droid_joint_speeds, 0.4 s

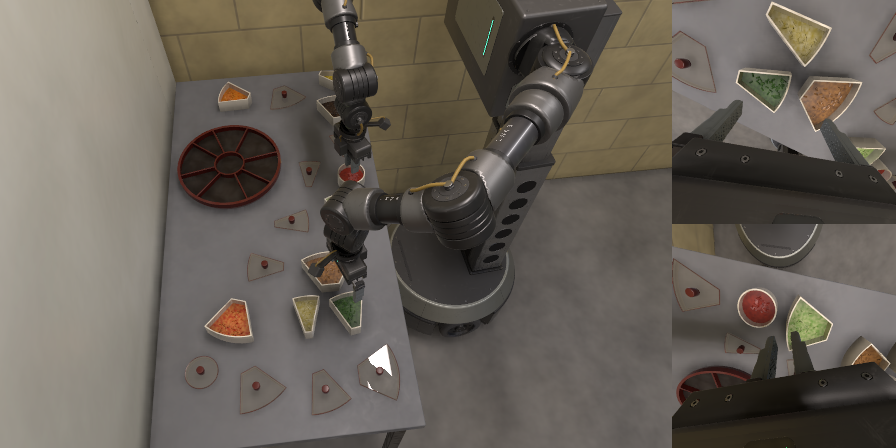R joints 90 -15 -116 85 -64 2 -9, 428 76 149, -1 0 -100, -33 94 0, 20. L joints 92 46 -123 93 -59 0 -29, 510 394 136, 0 0 -100, 26 -97 0, 110. Torso joints 913. Base. Camera 639 958 1257, -10 -53 -84, -98 19 0

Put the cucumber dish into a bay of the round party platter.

[-0.37, -0.09, -0.07, -0.53, 0.03, -0.13, 0.39, 0.81, 0.00, 0.00, 0.00, 0.00, 0.00, 0.00, 0.00, 0.00, 0.002, 0.000, 0.000, 0.000]
